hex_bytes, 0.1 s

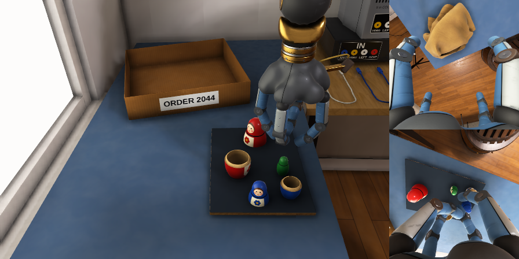R 171 446 566, 0 100 0, -52 0 -86, 0, tips 0 14 152, 26 0 179, 0 15 172, -26 0 179. L 127 319 -234, 0 100 0, -25 0 97, 195, tips 0 110 179, 110 0 179, 0 -110 179, -110 0 179. Camera 571, -4 59 80, 100 6 0

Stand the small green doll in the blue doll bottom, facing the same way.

80080082880180486EE2180083E7E8800800800800800800800800800800800800800800800000800800800800800800800800800800800800
